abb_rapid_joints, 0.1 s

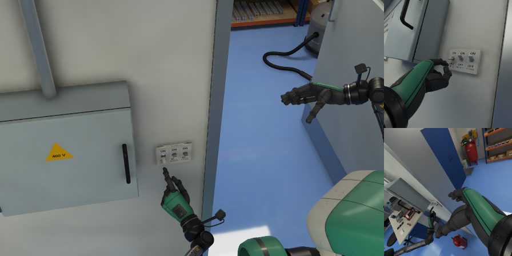R joints 65 27 -20 103 -96 83 -111, 455 -25 1420, -25 86 -44, 97 25 -7, 96, tips 15 -12 123, 21 106 124, 4 106 125, -13 107 122, -28 104 102. L joints -2 64 -33 120 -63 -69 156, 490 323 1113, 97 -9 -22, -22 -68 -69, 0, tips 33 -78 95, 29 -110 121, 5 -40 64, -10 -38 59, -22 -38 55. Torso joints 391. Camera -412 483 2251, 70 -16 -69, -20 -98 3
T_ROB_R: MoveAbsJ [65.2,27.1,-19.7,103.4,-96.1,82.6,-111.5], vmax, fine, tool0;
T_ROB_R: g_MoveTo 96.0;
T_ROB_R: Set_thumb [14.9,-12.0,123.1];
T_ROB_R: Set_index [21.1,105.6,124.2];
T_ROB_R: Set_middle [3.9,106.3,125.3];
T_ROB_R: Set_ring [-12.6,106.7,121.6];
T_ROB_R: Set_little [-28.2,104.3,102.2];
T_ROB_L: MoveAbsJ [-2.1,64.1,-33.2,120.2,-63.1,-68.7,156.2], vmax, fine, tool0;
T_ROB_L: g_MoveTo 0.0;
T_ROB_L: Set_thumb [33.1,-78.0,94.6];
T_ROB_L: Set_index [28.9,-110.0,121.0];
T_ROB_L: Set_middle [5.5,-40.2,64.3];
T_ROB_L: Set_ring [-9.7,-37.6,58.6];
T_ROB_L: Set_little [-22.1,-37.6,54.6];
Set_torso [390.8];

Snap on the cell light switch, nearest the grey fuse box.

T_ROB_R: MoveAbsJ [65.2,27.1,-19.7,103.5,-96.1,82.6,-111.4], vmax, fine, tool0;
T_ROB_L: MoveAbsJ [0.4,62.7,-32.6,119.1,-61.4,-66.6,154.3], vmax, fine, tool0;
T_ROB_L: Set_thumb [33.2,-77.8,95.2];
T_ROB_L: Set_index [29.1,-110.4,121.1];
T_ROB_L: Set_middle [5.4,-40.2,64.2];
T_ROB_L: Set_ring [-9.9,-38.1,58.8];
T_ROB_L: Set_little [-22.0,-37.7,54.6];
